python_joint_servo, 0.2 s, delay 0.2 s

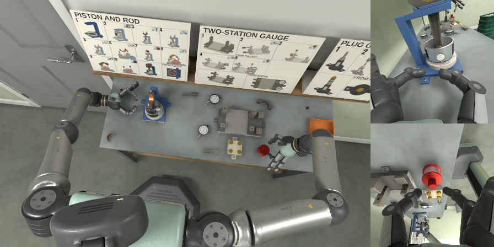R joints 90 77 -120 75 -60 33 -90, 425 -531 107, 1 43 -90, -100 1 -1, 42, tips 0 -30 145, 23 102 130, 0 29 147, -23 103 129. L joints 53 24 -88 22 -44 79 82, 592 157 58, 8 -98 -18, -96 -2 -29, 22, tips 0 21 129, 23 -103 129, 0 -19 131, -23 -99 132. Torso joints 850. Base. Camera 165 -145 1307, 27 3 -96, 12 -99 0
right.servo_j([1.570, 1.346, -2.099, 1.305, -1.045, 0.573, -1.565])
right.gripper.move(0.042)
right.move_thumb(0.000, -0.030, 0.145)
right.move_index(0.023, 0.102, 0.130)
right.move_middle(0.000, 0.029, 0.147)
right.move_ring(-0.023, 0.103, 0.129)
left.servo_j([0.919, 0.412, -1.531, 0.378, -0.773, 1.375, 1.436])
left.gripper.move(0.022)
left.move_thumb(0.000, 0.021, 0.129)
left.move_index(0.023, -0.103, 0.129)
left.move_middle(0.000, -0.019, 0.131)
left.move_ring(-0.023, -0.099, 0.132)
torso.move(0.850)
base.move(0.000, 0.000, 0.000)

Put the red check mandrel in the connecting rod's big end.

right.servo_j([1.495, 1.324, -2.092, 1.320, -0.952, 0.560, -1.514])
right.move_thumb(0.000, -0.031, 0.145)
right.move_index(0.023, 0.103, 0.129)
right.move_ring(-0.023, 0.104, 0.129)
left.move_thumb(0.000, 0.020, 0.129)
left.move_ring(-0.023, -0.102, 0.129)
